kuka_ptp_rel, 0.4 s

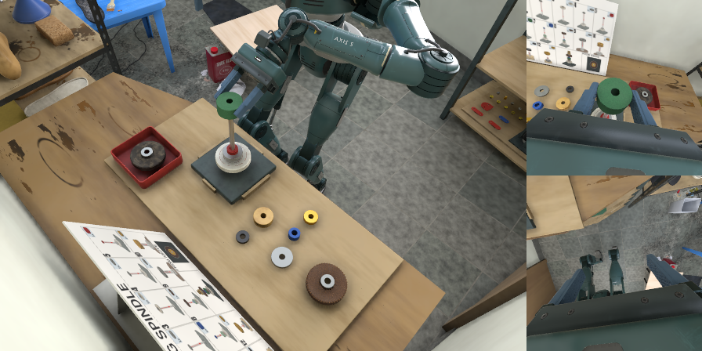R joints 122 51 -95 115 -63 99 -114, 369 -194 260, 0 0 -100, 0 -100 0, 110. L joints 93 50 -83 120 42 -72 -110, 563 165 252, 86 -8 -50, -10 -100 0, 55. Torso joints 388. Base. Camera 975 597 857, -44 -35 -83, -66 75 3

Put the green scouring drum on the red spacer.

L: PTP_REL {A1 -1.02, A2 0.09, A3 -0.55, A4 0.22, A5 -1.43, A6 0.51, A7 0.70}
L: GRIP(45.4)
